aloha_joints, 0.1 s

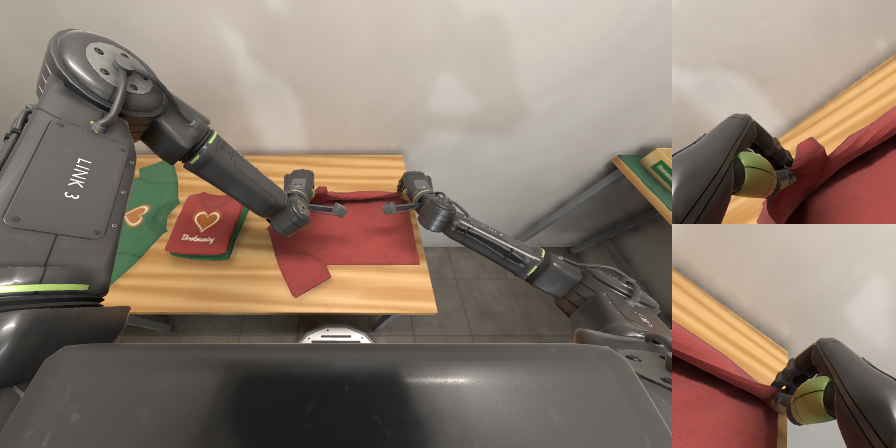R joints 33 47 -59 105 -6 -52 73, 555 -211 46, 43 1 -90, 90 0 43, 0, tips 16 40 124, 23 53 126, 4 50 126, -13 47 121, -28 49 109. L joints 104 9 -146 112 -164 73 -36, 522 77 85, 43 0 -90, -90 0 -43, 0, tips 14 -40 125, 21 -52 126, 4 -51 126, -12 -47 122, -28 -49 109. Torso joints 463. Base. Head 0 58. Camera 92 -1 597, 53 0 -85, 0 -100 0
[1.811, 0.165, -2.556, 1.954, -2.863, 1.267, -0.635, 0.00, 0.014, -0.040, 0.125, 0.021, -0.052, 0.126, 0.004, -0.051, 0.126, -0.012, -0.047, 0.122, -0.028, -0.049, 0.109, 0.580, 0.815, -1.028, 1.840, -0.111, -0.910, 1.281, 0.00, 0.016, 0.040, 0.124, 0.023, 0.053, 0.126, 0.004, 0.050, 0.126, -0.013, 0.047, 0.121, -0.028, 0.049, 0.109, 0.463, 0.000, 0.000, 0.000, 0.001, 1.012]

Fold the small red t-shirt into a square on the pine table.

[1.798, 0.167, -2.547, 1.954, -2.859, 1.283, -0.640, 0.00, 0.018, -0.072, 0.109, 0.019, -0.032, 0.117, 0.005, -0.041, 0.121, -0.012, -0.048, 0.122, -0.027, -0.049, 0.109, 0.571, 0.816, -1.025, 1.840, -0.129, -0.904, 1.291, 0.00, 0.019, 0.069, 0.109, 0.019, 0.036, 0.118, 0.005, 0.040, 0.121, -0.013, 0.047, 0.121, -0.028, 0.049, 0.109, 0.464, 0.000, 0.000, 0.000, 0.000, 1.012]
